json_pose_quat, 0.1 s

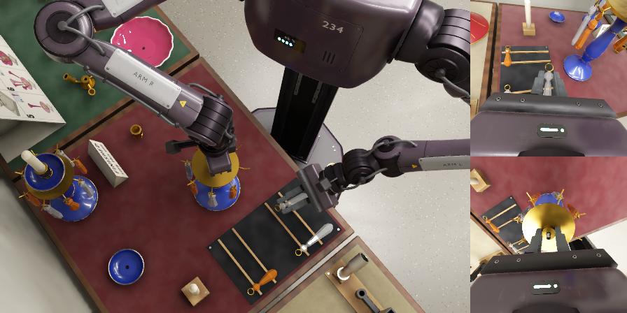R 322 -104 231, 0 -1 -100, -74 -67 0, 25. L 316 84 129, 59 -55 -59, -63 -77 10, 17. Base. Camera 656 92 1387, -30 -13 -95, -44 90 2
{"right": {"position": [0.322, -0.104, 0.231], "rotation": [0.002, 0.915, -0.404, 0.003], "gripper": 0.025}, "left": {"position": [0.316, 0.084, 0.129], "rotation": [0.194, 0.847, -0.275, 0.412], "gripper": 0.017}, "base": [0.000, 0.000, 0.000]}

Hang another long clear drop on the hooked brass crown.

{"right": {"position": [0.321, -0.104, 0.232], "rotation": [0.001, 0.915, -0.403, 0.002], "gripper": 0.000}, "left": {"position": [0.306, 0.071, 0.143], "rotation": [0.230, 0.804, -0.287, 0.468], "gripper": 0.000}}
